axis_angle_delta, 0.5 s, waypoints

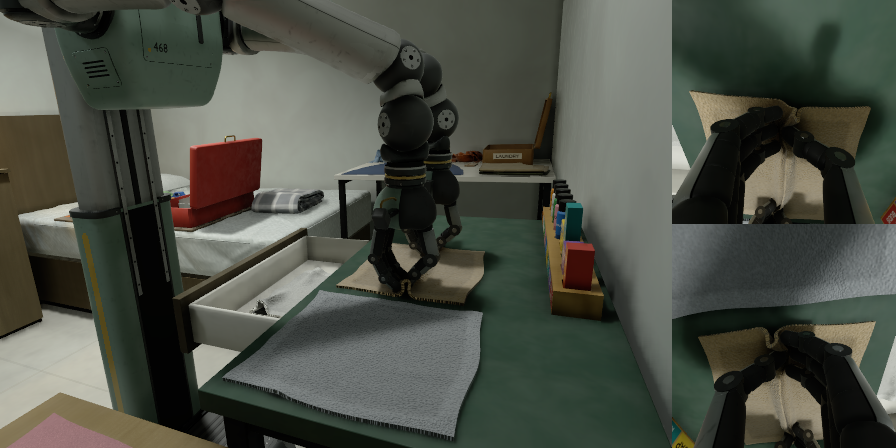R 638 -134 869, -2 1 -100, -100 4 2, 3, tips 0 -7 142, 23 5 144, 0 14 147, -23 7 145. L 644 37 868, -3 0 -100, 100 -3 -3, 3, tips 0 7 141, 23 -11 145, 0 -15 146, -23 -10 145. Base. Camera 802 -735 1121, -40 88 -25, 91 40 -5

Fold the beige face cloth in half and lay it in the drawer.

right position: 0.3 -0.1 1.4; rotation: -0.28 -0.75 -0.59 0.2; gripper: 0.0; thumb: 0.0 0.8 -0.3; index: 0.0 -0.2 0.0; middle: 0.0 -1.1 -0.3; ring: 0.0 -0.4 -0.1
left position: 0.3 0.0 1.3; rotation: -0.19 -0.98 -0.06 0.2; gripper: 0.0; thumb: 0.0 -0.7 -0.2; index: 0.0 0.6 -0.1; middle: 0.0 0.9 -0.2; ring: 0.0 0.5 -0.1
base: 0.0 0.0 0.0
